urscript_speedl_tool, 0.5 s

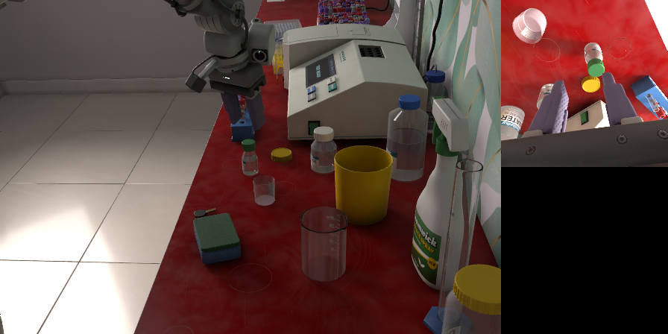R -34 455 1026, 14 97 19, -80 0 60, 44. Camera 594, -3 48 88, 100 6 0

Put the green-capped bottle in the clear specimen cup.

speedl(in_tool([-0.017, 0.025, 0.052, -0.01, -0.03, -0.03]), a=5)
rq_move(135)
